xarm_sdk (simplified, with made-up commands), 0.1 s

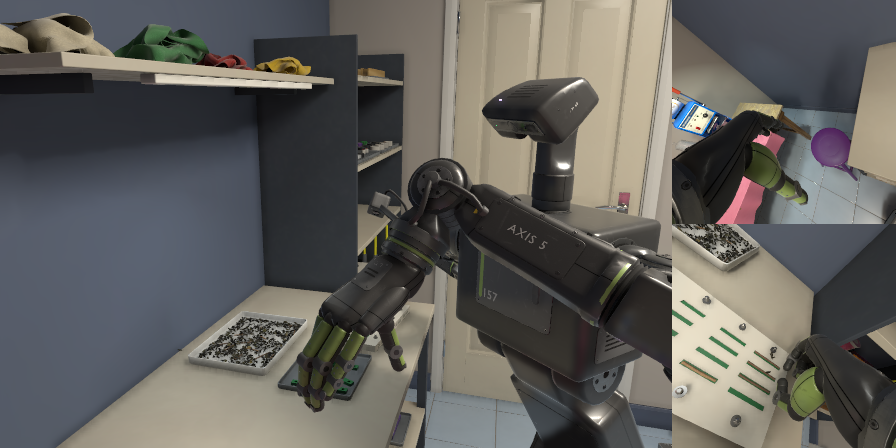R -111 -707 37, 0 0 -100, 61 -79 0, 5, tips 18 33 106, 18 62 108, 7 44 74, -10 40 66, -21 39 59. L 487 133 362, 0 0 -100, -100 0 0, 96, tips 15 12 123, 21 -106 124, 4 -106 125, -13 -107 122, -28 -104 102. Base. Camera 748 575 662, -46 -85 -24, -88 48 -1
right.set_servo_cartesian([-111.1, -707.5, 36.6, 179.9, -0.2, 37.7])
right.set_gripper_position(41)
right.move_thumb(17.9, 33.2, 106.3)
right.move_index(17.8, 62.2, 108.2)
right.move_middle(6.6, 43.5, 73.8)
right.move_ring(-10.0, 40.5, 65.7)
right.move_little(-21.3, 39.2, 59.2)
left.set_servo_cartesian([487.2, 133.2, 362.3, 179.9, 0.1, -90.0])
left.set_gripper_position(850)
left.move_thumb(15.1, 12.0, 123.1)
left.move_index(21.1, -105.6, 124.2)
left.move_middle(4.0, -106.2, 125.3)
left.move_ring(-12.5, -106.9, 121.5)
left.move_little(-28.1, -104.4, 102.2)
base.move(0.0, 0.0, 0.0)

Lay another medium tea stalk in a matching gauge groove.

right.set_servo_cartesian([-113.6, -709.0, 37.4, 180.0, -0.1, 37.7])
right.set_gripper_position(36)
right.move_thumb(17.9, 33.3, 106.3)
right.move_index(17.8, 60.8, 107.6)
right.move_middle(6.6, 43.7, 73.5)
right.move_ring(-10.0, 40.5, 65.9)
right.move_little(-21.1, 39.4, 59.3)
left.set_servo_cartesian([486.9, 133.0, 362.4, 179.9, 0.0, -90.0])
